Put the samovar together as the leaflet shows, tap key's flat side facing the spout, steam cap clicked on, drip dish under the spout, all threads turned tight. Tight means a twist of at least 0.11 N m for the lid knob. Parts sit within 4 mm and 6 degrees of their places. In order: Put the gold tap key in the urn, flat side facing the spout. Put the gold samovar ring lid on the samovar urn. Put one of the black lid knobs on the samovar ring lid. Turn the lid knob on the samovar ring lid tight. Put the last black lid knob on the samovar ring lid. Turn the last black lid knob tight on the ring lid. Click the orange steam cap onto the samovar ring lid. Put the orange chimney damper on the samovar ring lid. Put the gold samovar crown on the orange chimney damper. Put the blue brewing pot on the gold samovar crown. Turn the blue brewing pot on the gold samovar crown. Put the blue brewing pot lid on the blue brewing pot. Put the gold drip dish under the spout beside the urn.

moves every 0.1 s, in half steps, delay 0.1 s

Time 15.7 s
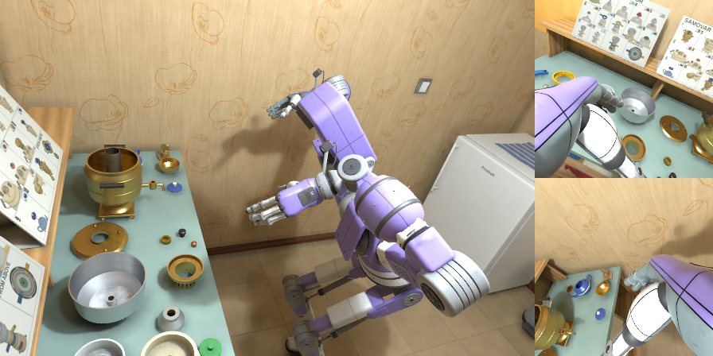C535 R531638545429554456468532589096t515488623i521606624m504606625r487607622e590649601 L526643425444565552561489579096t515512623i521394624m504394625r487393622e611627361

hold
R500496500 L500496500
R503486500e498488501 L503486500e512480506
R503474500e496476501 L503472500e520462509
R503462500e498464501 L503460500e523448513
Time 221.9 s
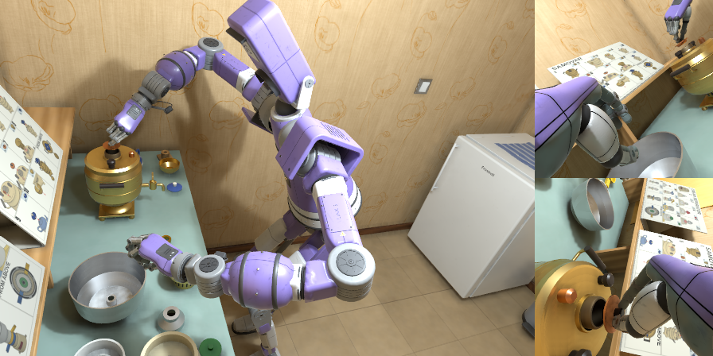C535 R405662499437578497504500400003t515534624i516559625m507545563r490543556e464610590 L455683403442577527569564468034t515477624i524429625m506429625r490460566e570643375

hold
R501502502
R503506500498500504500
R503510500
R501510502
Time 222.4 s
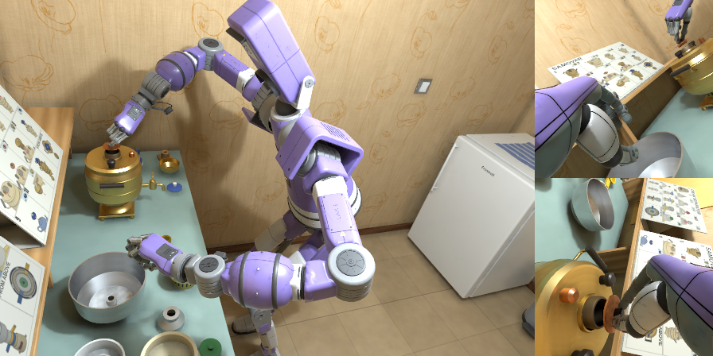C535 R405663499436577497505499400003t515534624i516559625m507545563r490543556e464611590 L455683403442577527569564468034t515477624i524429625m506429625r490460566e570643375

R500510500
R500510500
R500510500
R500510500
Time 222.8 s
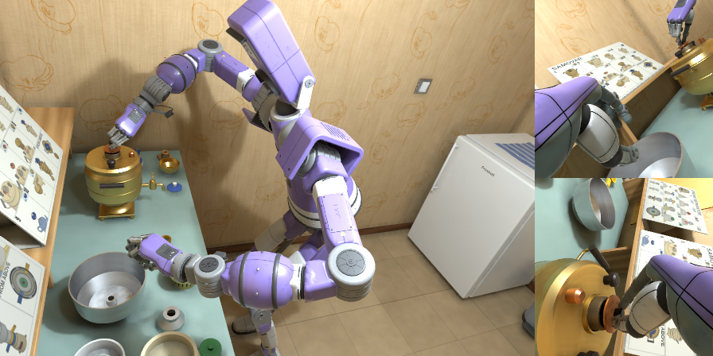C535 R405665499436577496505499400003t515534624i516559625m507545563r490543556e464612590 L455683403442577527569564468034t515477624i524429625m506429625r490460566e570643375

R500510500
R500508500e499498498
R500506500e500496500
R500504500e500498500
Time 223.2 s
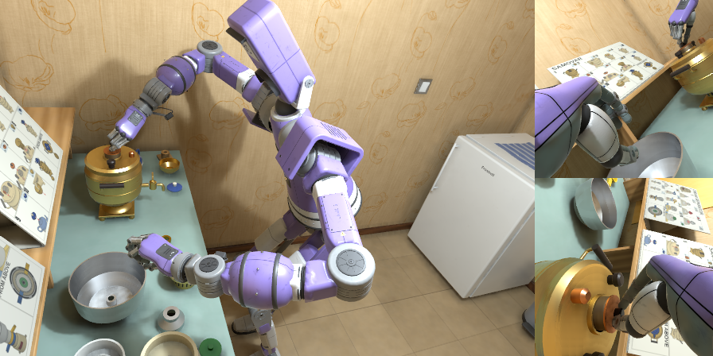C535 R405667499436577496505499400003t515534624i516559625m507545563r490543556e464612590 L455682403442577527569564468034t515477624i524429625m506429625r490460566e570643375

Re500500500
R500500500
hold
hold
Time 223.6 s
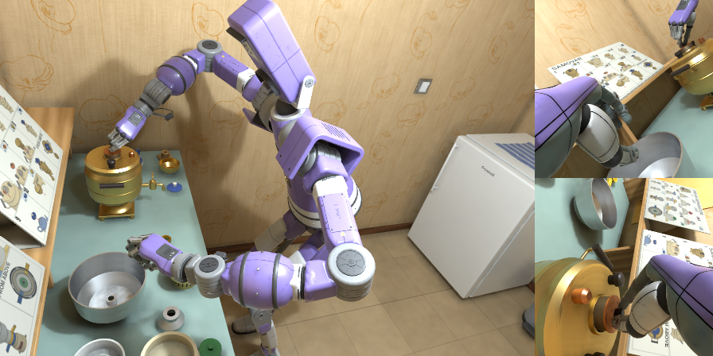C535 R405667499436577496505499400004t515534624i516560625m507545563r490543556e464612590 L455683403442577527569564468034t515477624i524429625m506429625r490460566e570643375

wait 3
Rt501507498i501494498
Rt500502500i500498500
Rt500499500i500501500
Rt500499500i500501500
Rt500498500i500502500
Rt500497500i500502500
Rt500493500i499506500m500500502r500499502
Rt500494500m500501504r500499505
Rt500496500m500500505r500499505
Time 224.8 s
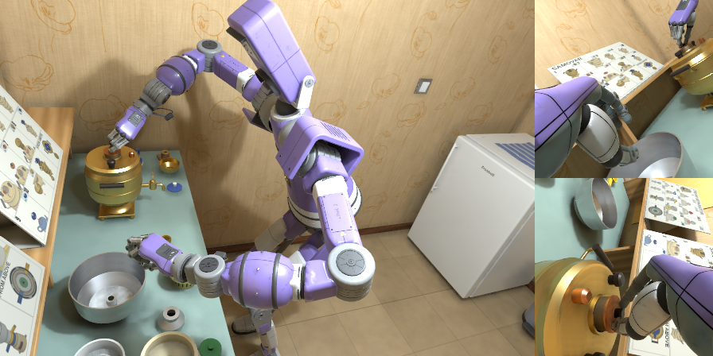C535 R405667499436577496505499400012t515528624i515565625m507545564r490542557e464612590 L455683403442577527569564468034t515477624i524429625m506429625r490460566e570643375

Rm500499508r500499506
Rr500499505
Rm500499504r500499504
Rm500500502
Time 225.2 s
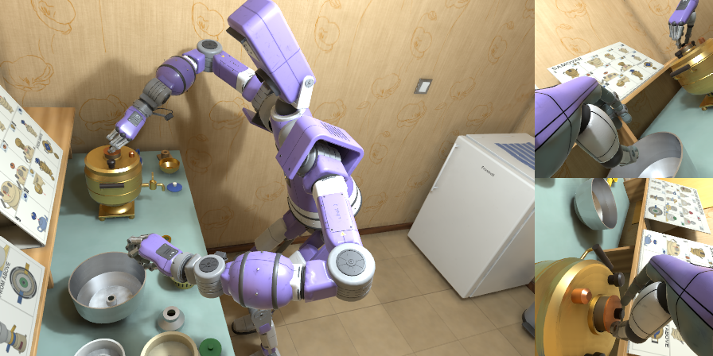C535 R405667499436577496505499400015t515526624i515568625m507544572r490541564e464612590 L455683403442577527569564468034t515477624i524429625m506429625r490460566e570643375

hold
Rm499500502
R503494500
R511474501
R517458502
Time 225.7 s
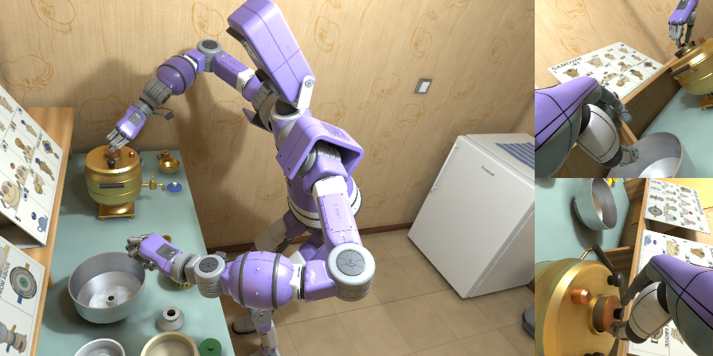C535 R406665499436577496505499400015t515526624i515568625m506544574r490540565e464611591 L455683403442577527569564468034t515477624i524429625m506429625r490460566e570643375

R521458501
R517468502
R510482500
hold
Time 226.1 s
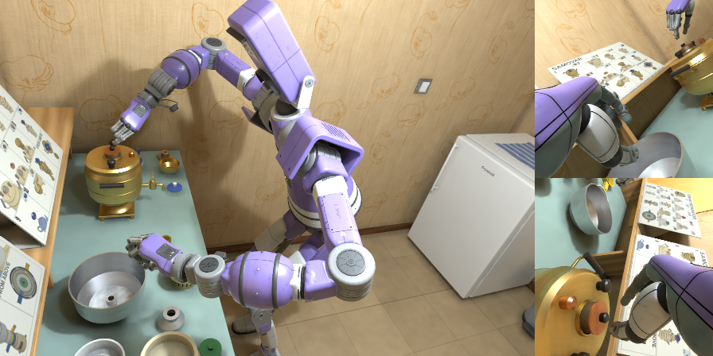C535 R409658499436577496505499400015t515526624i515568625m506544574r490540565e466610592 L455683403442577527569564468034t515477624i524429625m506429625r490460566e570643375

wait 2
Ri500501500
Rt500494501i501508502m500500506
Rt500482502i503520502m499506525
Rt500470500i505529500m499530544
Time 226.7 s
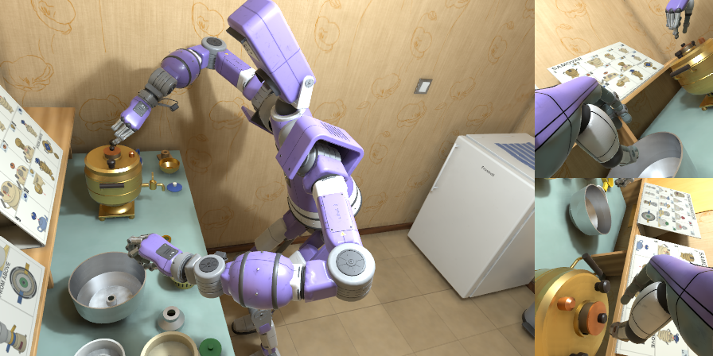C535 R409658499436577496505499400020t515523625i516573627m506543578r490540565e466610592 L455683403442577527569564468034t515477624i524429625m506429625r490460566e570643375

Rt500470498i505529497m499552543
Rt500478497i506518497m500550525
Ri504508498m503536506
Rm502517500
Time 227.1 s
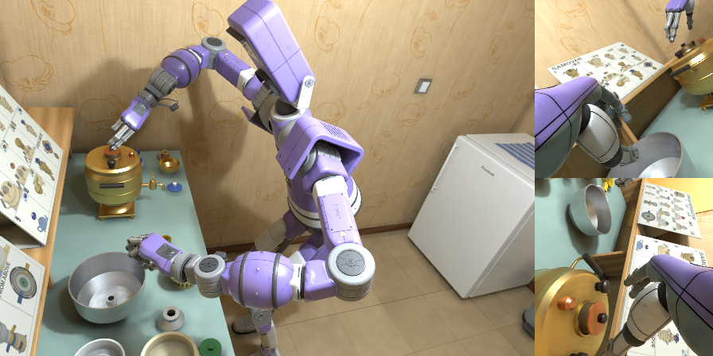C535 R409659499436577496505499400096t515489623i523605625m505598626r490540565e466610592 L455683403442577527569564468034t515477624i524429625m506429625r490460566e570643375

hold
R505502496t500504501i500496501m500494500
R519510482495500497500t500510502i500491501m500489500
R538518467491500492500t500515502i500488501m500489500
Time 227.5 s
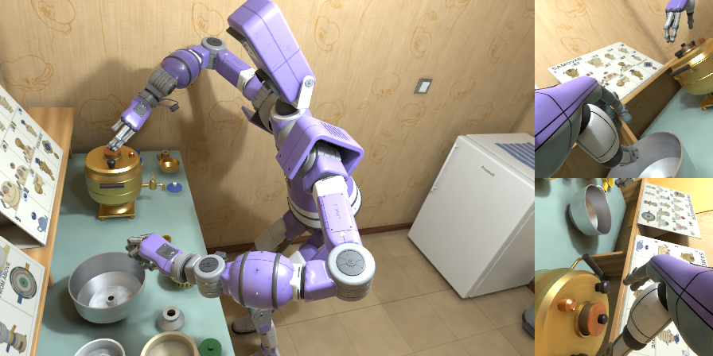C535 R411659498436577496504498400093t515492624i523601626m506599626r490540565e466610592 L455683403442577527569564468034t515477624i524429625m506429625r490460566e570643375

R555526451487500487500t500514501i500488500m500489500
R568532441485500484500t500510500i500489500m500488500
R573540437483500482500t500508500i500490500m500488500
R572546440481502482500t500509500i500489500m500488500
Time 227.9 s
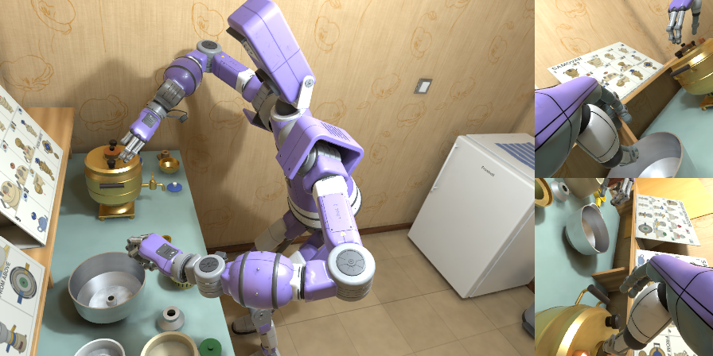C535 R424666486445582488503488401063t515507625i523586626m506585626r490540565e461614588 L455683403442577527569564468034t515477624i524429625m506429625r490460566e570643375

R571550441481506482500t500509500i500491500m500495500e472544471
R569552442481508482500t500508500i500496500m500495500e471554464
R571554441481510482500t500498499e471564457
R570556444481510482500t501503499i500496499m500495499r500500499
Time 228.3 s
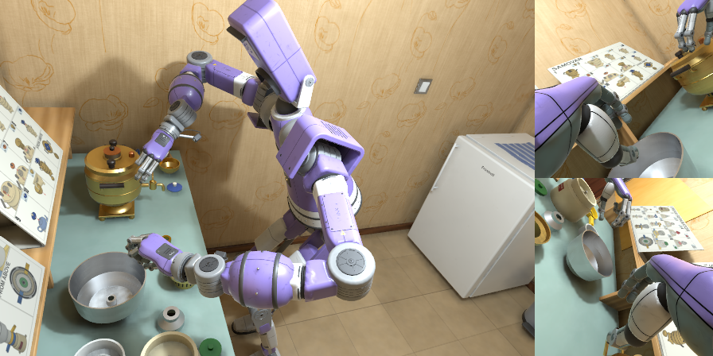C535 R439677474455587480496475403047t515515625i523578626m506577626r490540565e455625581 L455683403442577527569564468034t515477624i524429625m506429625r490460566e570643375

R573554444479510483500t500502500i500498500m500499500r500500501
R569552445478510485500t500504500i500498500m500499500r500500501
R572556445478512485500t500501500i500501500m500502500
R572556445479512483500m500501500e505598445
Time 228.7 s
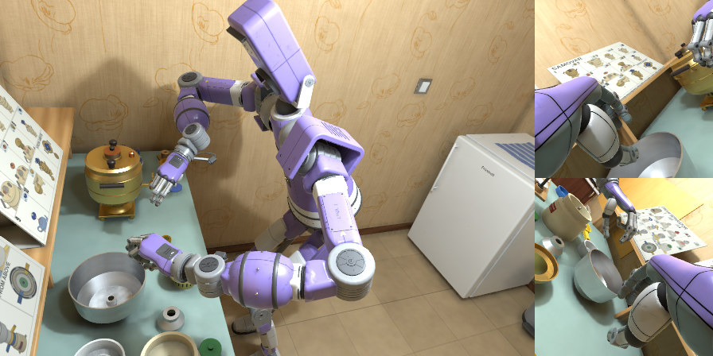C535 R454688462463588470484462409043t515517624i523576625m506575625r490540566e453644571 L455683403442577527569564468034t515477624i524429625m506429625r490460566e570643375

R573556447479512486500e514598443
R574556446479510486500
R573556447479510486500 L500500500
R570556450477510487500
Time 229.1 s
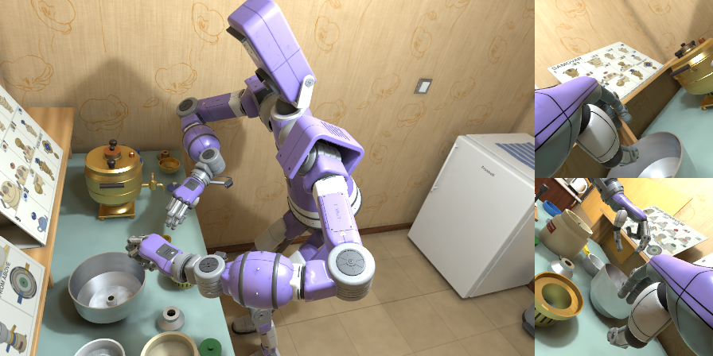C535 R469700450470586460472451417044t515517624i523577625m506576625r490540566e458664559 L455683403442577527569564468034t515477624i524429625m506429625r490460566e570643375

R566556455478510489500e554590459
R560552460481510489500e553574463
R543536471487506493500
R526524482492504496500
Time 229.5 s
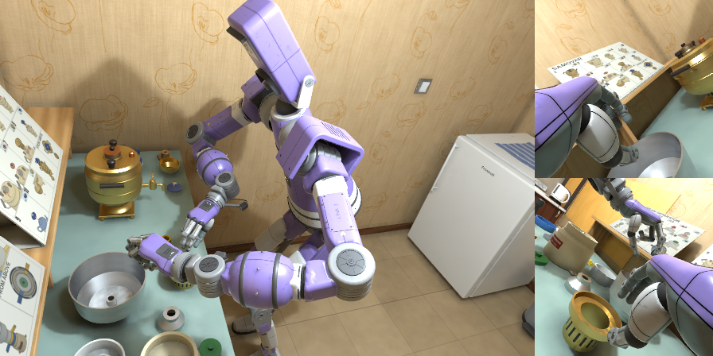C535 R481709442473583450463444426044t515517624i523577625m506576625r490540566e468680552 L455682403442577527569564468034t515477624i524429625m506429625r490460566e570643375

R512512493496502498500
R503504498
hold
hold
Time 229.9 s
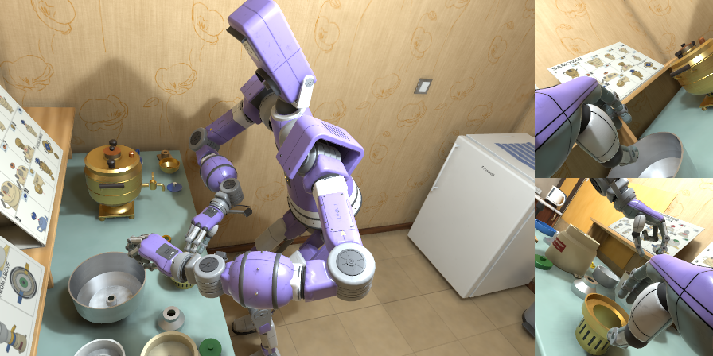C535 R483711441473582449462443427044t515517624i523577625m506576625r490540566e470682551 L455683403442577527569564468034t515477624i524429625m506429625r490460566e570643375

R500518500
R500538500
R501546502500498500500
R500542500e510508503
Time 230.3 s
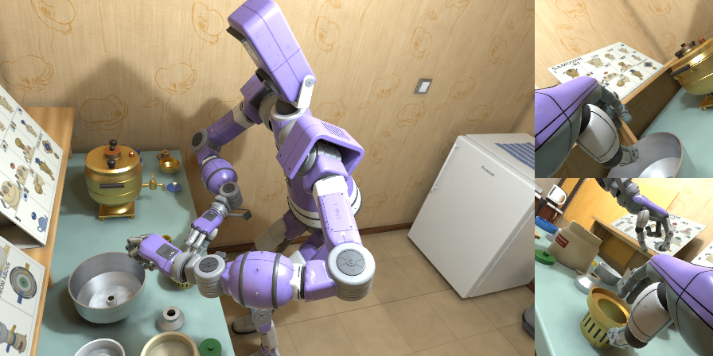C535 R483716441473582449462443427044t515517624i523577625m506576625r490540566e471683551 L455683403442577527569564468034t515477624i524429625m506429625r490460566e570643375

R498536501e506506501
R500528500
R501518502
hold
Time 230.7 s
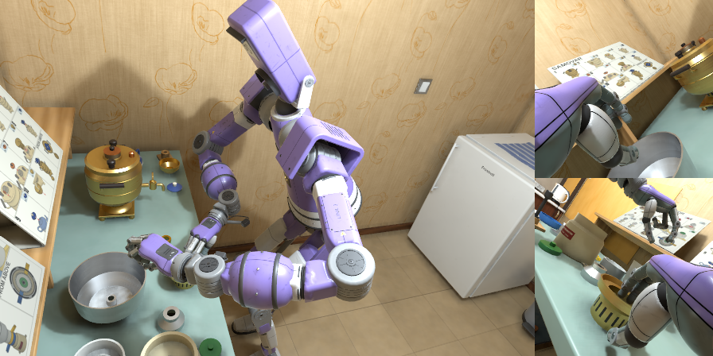C535 R483723441474582449463442427044t515517624i523577625m506576625r490540566e474685552 L455683403442577527569564468034t515477624i524429625m506429625r490460566e570643375

hold
hold
R498500497t500505500i500496500m500495500
R496502495
R497502492t500505500i500495500m500495500
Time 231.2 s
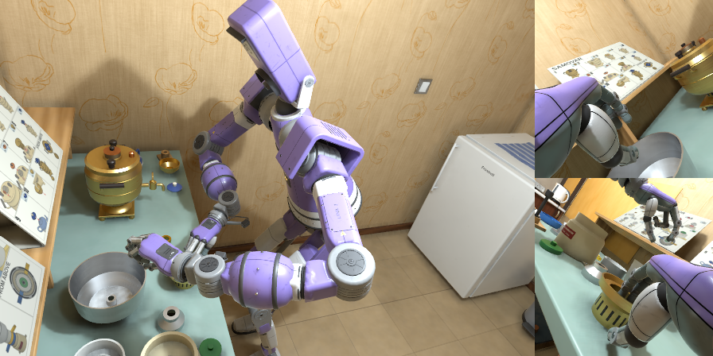C535 R483723441474582449463443427040t515519624i523575625m506574625r490540566e474685552 L455683403442577527569564468034t515477624i524429625m506429625r490460566e570643375

R498504494t500504500i500496500m500497500
R498502494i500499500r500500499
R498502494t500501500i500499500r500500499
Rt500502500i500499500m500498500
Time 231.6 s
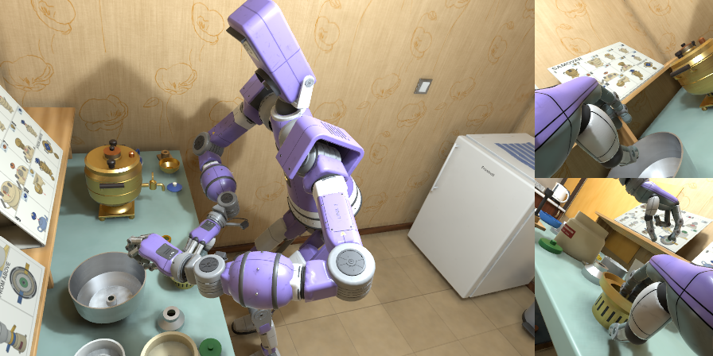C535 R482724439474582449463443427032t515524624i523571625m506570625r490540566e474685550 L455683403442577527569564468034t515477624i524429625m506429625r490460566e570643375

R499502498t500506499i500496500m500496499r500500499
Rt500501500i501500500m500499500r500500501
Rt500499500i501500500m500501500r500500501
Rt500500501i500498500m500498500
Rt500504500i500496500m500495500
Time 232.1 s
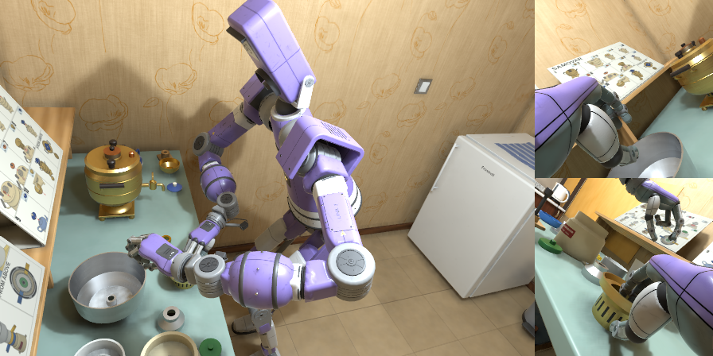C535 R482724439474582449463443427028t515525624i524569625m506568625r490540566e474685550 L455683403442577527569564468034t515477624i524429625m506429625r490460566e570643375

Ri500495500
Rt500505500i500495500m500496500
Rt500504500i500495500m500495500
Rt500504500i500495500
